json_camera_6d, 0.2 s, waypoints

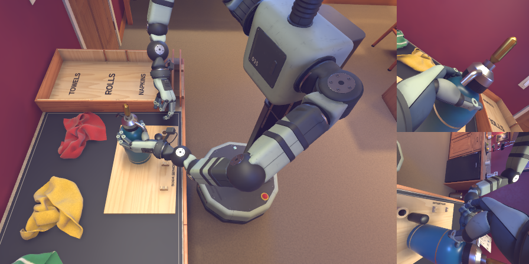R -130 -73 866, -40 75 53, 67 63 -39, 46, tips 12 10 104, 20 69 106, 5 68 105, -8 34 55. L -230 -12 846, -52 -71 47, 85 -43 30, 65, tips 16 0 106, 19 -72 106, 6 -84 106, -8 -88 102. Base. Camera 1701, 6 -55 -83
{"right": {"position": [-0.130, -0.073, 0.866], "rotation": [0.623, -0.196, 0.757, 0.670, 0.634, -0.387], "gripper": 0.046, "thumb": [0.012, 0.010, 0.104], "index": [0.020, 0.069, 0.106], "middle": [0.005, 0.068, 0.105], "ring": [-0.008, 0.034, 0.055]}, "left": {"position": [-0.230, -0.012, 0.846], "rotation": [0.013, -0.557, -0.830, 0.854, -0.426, 0.299], "gripper": 0.065, "thumb": [0.016, 0.000, 0.106], "index": [0.019, -0.072, 0.106], "middle": [0.006, -0.084, 0.106], "ring": [-0.008, -0.088, 0.102]}, "base": [0.000, 0.000, 0.000]}

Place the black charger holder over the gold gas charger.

{"right": {"position": [-0.143, -0.040, 0.915], "rotation": [0.601, -0.211, 0.771, 0.694, 0.616, -0.372], "gripper": 0.047, "thumb": [0.012, 0.009, 0.104], "index": [0.020, 0.069, 0.106], "middle": [0.005, 0.068, 0.105], "ring": [-0.008, 0.034, 0.055]}, "left": {"position": [-0.230, -0.008, 0.852], "rotation": [0.005, -0.570, -0.822, 0.854, -0.425, 0.300], "gripper": 0.051, "thumb": [0.008, -0.015, 0.107], "index": [0.019, -0.071, 0.106], "middle": [0.005, -0.072, 0.106], "ring": [-0.009, -0.081, 0.104]}, "base": [0.000, 0.000, 0.000]}
